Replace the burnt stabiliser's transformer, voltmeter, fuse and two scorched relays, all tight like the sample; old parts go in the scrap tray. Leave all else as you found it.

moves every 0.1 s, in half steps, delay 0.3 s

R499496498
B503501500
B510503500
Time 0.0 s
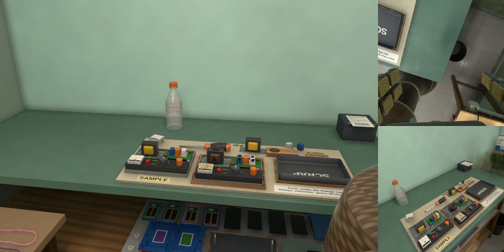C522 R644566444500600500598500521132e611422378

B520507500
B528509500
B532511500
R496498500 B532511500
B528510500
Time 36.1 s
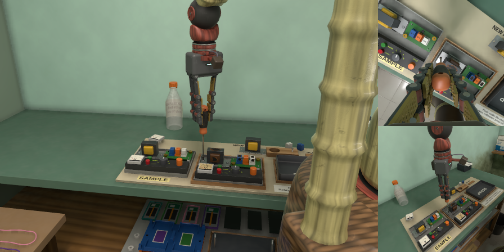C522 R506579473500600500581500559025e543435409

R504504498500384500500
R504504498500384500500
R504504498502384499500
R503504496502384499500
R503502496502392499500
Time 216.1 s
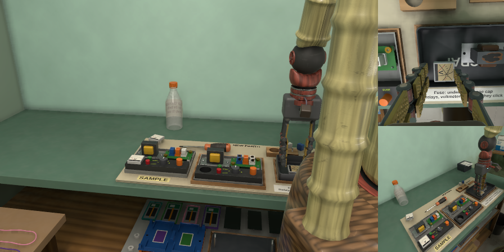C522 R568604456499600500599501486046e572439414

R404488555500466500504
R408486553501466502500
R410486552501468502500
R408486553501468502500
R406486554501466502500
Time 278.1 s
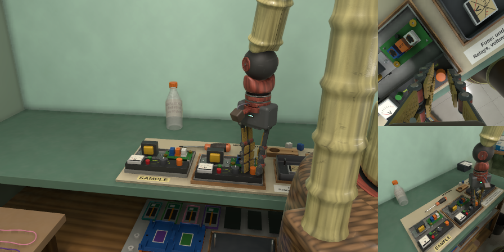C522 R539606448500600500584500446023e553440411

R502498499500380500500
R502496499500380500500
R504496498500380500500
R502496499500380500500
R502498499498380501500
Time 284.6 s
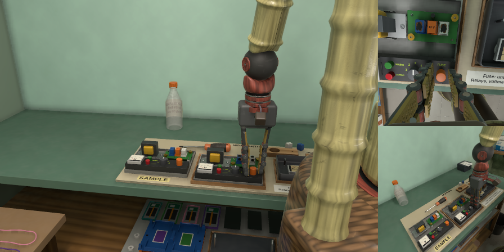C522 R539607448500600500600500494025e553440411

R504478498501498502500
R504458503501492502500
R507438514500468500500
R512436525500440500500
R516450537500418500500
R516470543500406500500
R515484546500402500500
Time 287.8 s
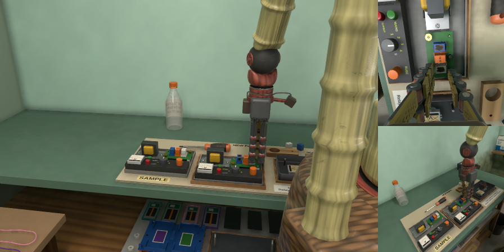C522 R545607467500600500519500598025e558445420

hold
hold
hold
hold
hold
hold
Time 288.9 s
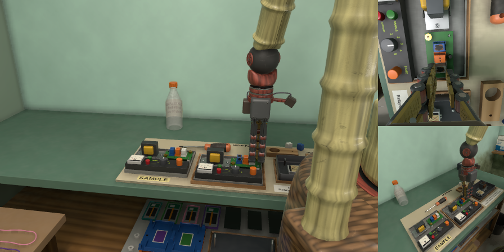C522 R545607467500600500519500598017e558445420

R502480499
R502480499
hold
hold
hold
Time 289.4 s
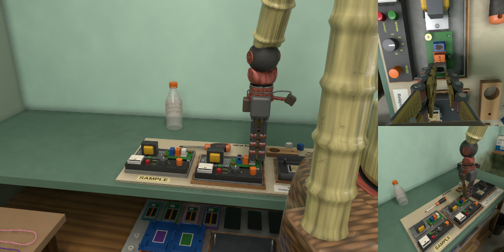C522 R545605467500600500519500598016e558443419

hold
R510476497
R524458495
R558456496
R590474494
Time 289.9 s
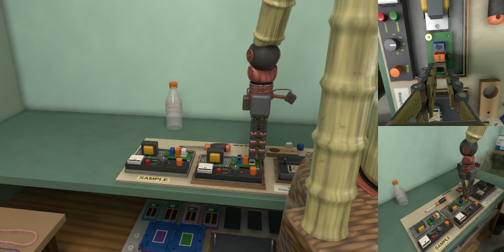C522 R545605467500600500519500598016e558443418

R611492495
R615506494
R612520493
R601530494
R566544495
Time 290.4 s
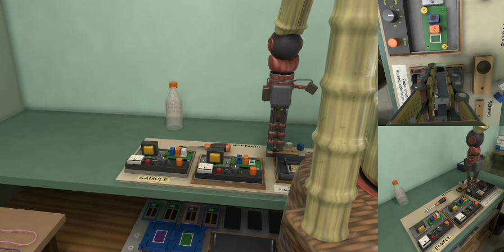C522 R560598467499600500519500598016e568438415

R529552495
R504546498
R497528499500498500510
R496510497500498500506
hold
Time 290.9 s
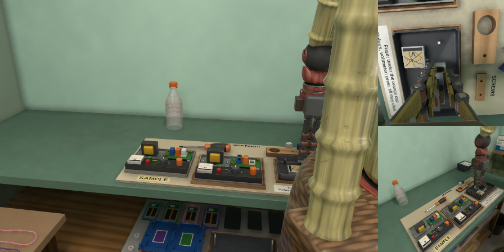C522 R581609466500600500519500598016e580446422

R501500497
hold
hold
hold
hold
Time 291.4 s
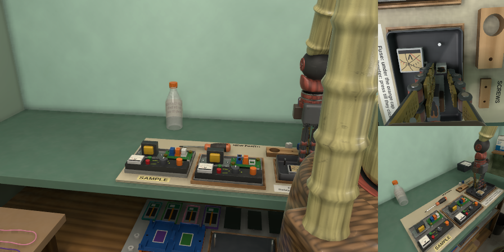C522 R581611466500600500518500598023e580447423

hold
hold
hold
R499496498
hold
hold
R499498498
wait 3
R499478498501502502500
R500456504501506502500
R500438527502522499500
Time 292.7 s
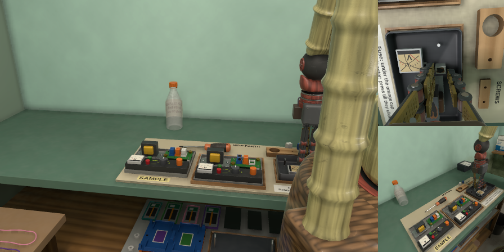C522 R580611466500600500518500598023e579447423

R498436547499540498503
R496450575500560500500
R495468591500574500500
R496482597500580500500
R496484597500580500500
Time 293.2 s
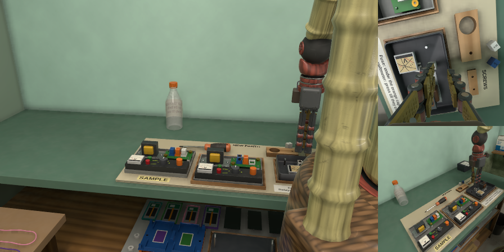C522 R580599475500600500542500591023e579441420

R496490593500576500500
R496498584502570499500
R497512555502548499500
R497522526503526501500
R498518505
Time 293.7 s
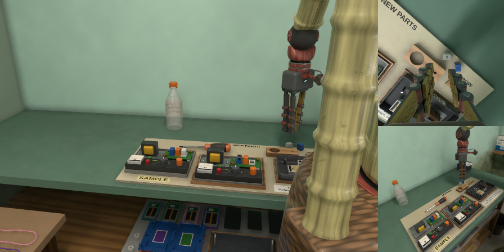C522 R578597499500600499589500545026e578449430

R500508500
R501500497500500500500
hold
hold
R500510500502498499500
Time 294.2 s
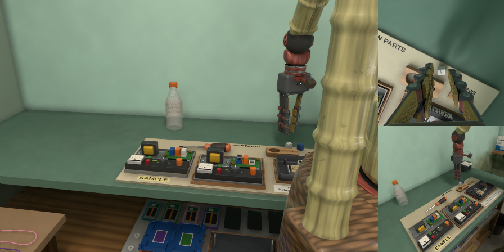C522 R578601503499600500594500535026e578452433

R499524498502496499500
R498538496500494500500
R499540498
R501538497
R501528497
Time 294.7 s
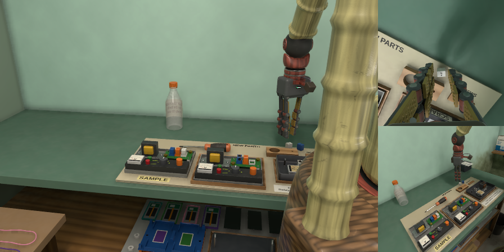C522 R578605503500600500593500537026e578456435

R499514498
hold
hold
R501494497500500500474
R501496497
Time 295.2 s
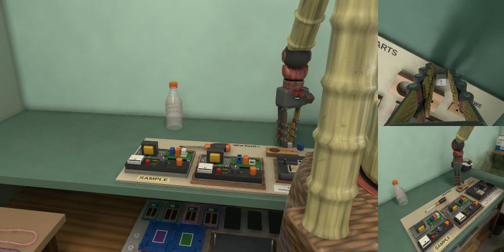C522 R578612503500600500593500537026e578461437

hold
hold
hold
hold
hold
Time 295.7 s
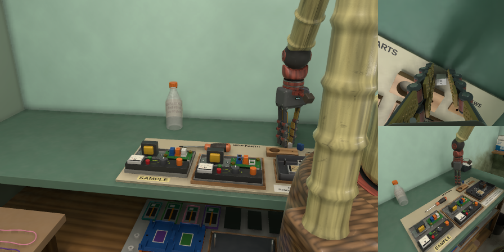C522 R578612503500600500593500537022e578461437

hold
hold
hold
hold
hold
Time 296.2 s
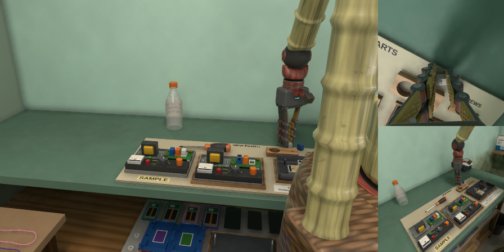C522 R578612503500600500593500537017e578460437

R498476496502494499500
R496456491502484499500
R488448479500450500500
R479460461498416501500
R474474455498396501500
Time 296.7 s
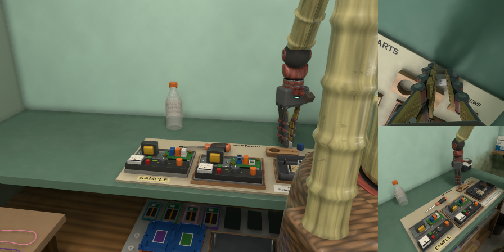C522 R577608503500600501591500541016e578457435

R475484457500394500500
R477504462500408500500
R482522471500430500500
R491530482498462501500
R499524494500486500510
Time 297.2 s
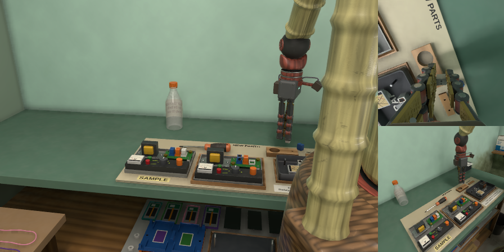C522 R572603494500600501540499591016e575450430

R502510499
hold
hold
hold
hold
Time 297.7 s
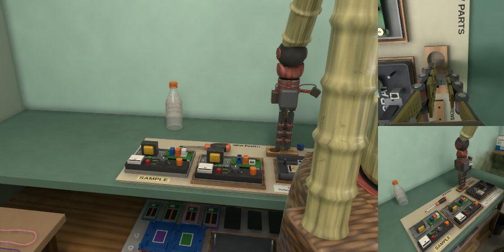C522 R571608492500600500518500598017e574453431

hold
hold
R512498497
R522496494500498500500
R530496492
R526496494
